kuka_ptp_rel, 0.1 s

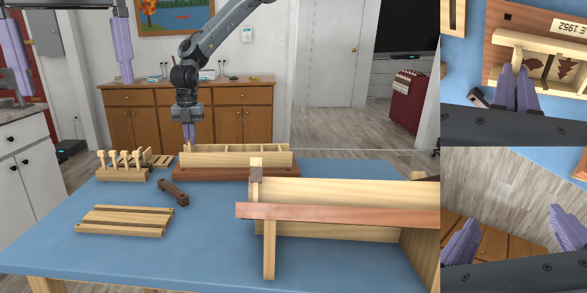R joints 124 -7 -122 117 -44 16 -149, 317 47 1226, 0 0 -100, 0 100 0, 94. L joints -25 71 -98 116 42 -39 31, -128 337 949, -1 1 -100, 54 84 0, 7. Torso joints 764. Base. Camera 680 42 1263, -83 41 -37, 46 89 -5

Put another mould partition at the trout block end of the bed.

R: PTP_REL {A1 -0.15, A2 -0.09, A3 -0.12, A4 -0.07, A5 0.05, A6 -0.15, A7 -0.02}
L: PTP_REL {A1 0.82, A2 -1.33, A3 0.13, A4 -2.34, A5 -1.65, A6 0.31, A7 1.62}
L: GRIP(0.0)
SET_torso({t1 1.3})
